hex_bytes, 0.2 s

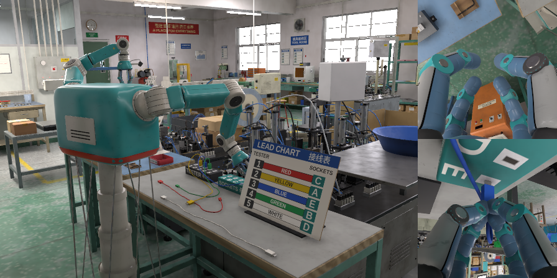R 188 535 1663, 55 79 -26, 80 -42 43, 0, tips 0 -5 124, 7 0 125, 0 9 122, -8 0 122. L -467 118 2090, 1 100 -1, 80 -1 -60, 24, tips 0 19 123, 19 0 123, 0 -19 123, -19 0 123. Base. Camera 628, 0 21 98, 100 2 0

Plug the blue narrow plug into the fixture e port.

800800800800800800FF6800800800800800800800800800800800800800800800800800800CF4800800800800800800800800800800800800800800800
